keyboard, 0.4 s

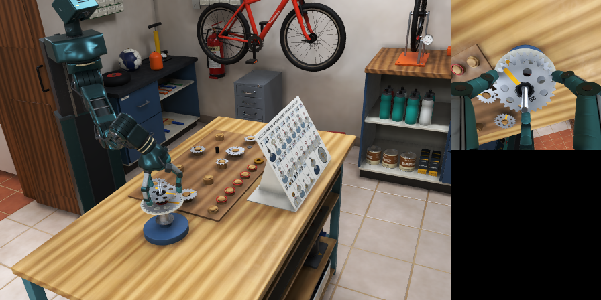R -255 693 1127, 1 100 0, -99 1 -12, 101, tips 0 -61 153, 50 29 153, -49 29 153. Base. Camera 849, -3 45 89, 100 7 0

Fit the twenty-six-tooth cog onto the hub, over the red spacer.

> f1 s1 x15
